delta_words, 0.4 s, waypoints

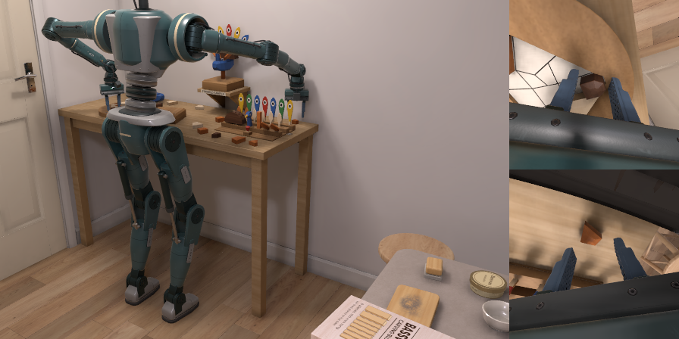R 196 596 2275, 0 100 0, 100 0 -6, 53. L -706 603 2432, 0 100 0, -91 0 -42, 42. Base. Camera 643, 0 36 93, 100 0 0

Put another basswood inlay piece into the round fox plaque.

L right 5 up 38 away 3 cw 1 open 26 B500500500
